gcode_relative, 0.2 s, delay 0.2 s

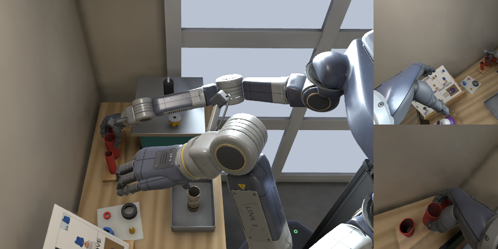R 748 -321 120, 26 22 -94, 64 -76 0, 48, tips 15 12 125, 24 77 126, 6 74 126, -10 40 66, -21 39 59. L 554 136 578, 9 -13 -99, -98 17 -11, 96, tips 15 12 123, 21 -106 124, 4 -106 125, -13 -107 122, -28 -104 102. Base. Camera 522 486 1163, -5 -64 -77, -100 6 1

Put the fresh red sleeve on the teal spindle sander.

T1 G91 G1 X0.4 Y-0.4 Z1.0 A0.0 B0.0 C0.0 S34.6
T1 M100 (thumb) 0.0 0.4 -0.5
T1 M100 (index) 0.0 -3.6 0.0
T1 M100 (middle) 0.0 -1.9 0.0
